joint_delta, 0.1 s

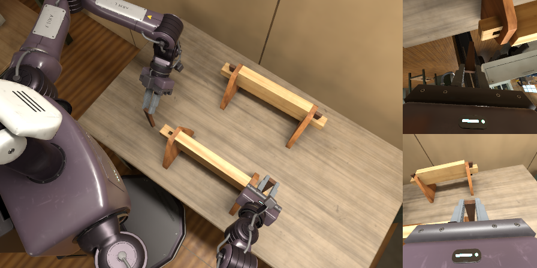R joints 73 96 -101 134 -5 -19 -95, 487 -253 1061, 80 32 -51, 34 -94 -7, 23. L joints 90 52 -104 105 -83 44 -34, 314 165 1021, -64 -38 -67, 22 -93 31, 23. Torso joints 808. Base. Camera 220 -295 2017, 18 28 -94, 84 -54 0

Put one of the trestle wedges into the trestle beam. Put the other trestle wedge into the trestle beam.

R461485454485597514432477 L579427434454500583577478 B500500500
